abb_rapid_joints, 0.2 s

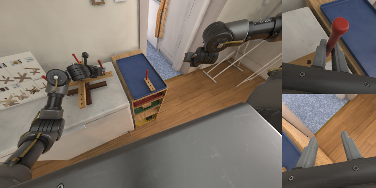R joints 122 62 -132 131 -75 -46 5, 512 -487 1080, 64 -37 -67, -50 -86 0, 46. L joints 44 13 -27 91 -58 -50 -118, 688 64 1016, 67 -46 -59, -57 -82 0, 12. Torso joints 802. Base. Head -19 57. Camera 117 -23 1484, 52 -18 -84, -32 -95 0
T_ROB_R: MoveAbsJ [121.7,61.8,-132.3,130.5,-74.5,-45.5,5.5], vmax, fine, tool0;
T_ROB_R: g_MoveTo 46.4;
T_ROB_L: MoveAbsJ [43.7,12.9,-26.8,91.1,-57.5,-50.0,-117.8], vmax, fine, tool0;
T_ROB_L: g_MoveTo 11.8;
Set_torso [801.5];
Set_base [0.0,0.0,0.0];
Set_head [-18.8,56.9];

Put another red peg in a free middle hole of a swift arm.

T_ROB_R: MoveAbsJ [121.7,61.9,-132.3,130.5,-74.5,-45.5,5.4], vmax, fine, tool0;
T_ROB_L: MoveAbsJ [43.3,13.2,-27.3,90.1,-54.8,-49.4,-119.9], vmax, fine, tool0;
T_ROB_L: g_MoveTo 0.0;
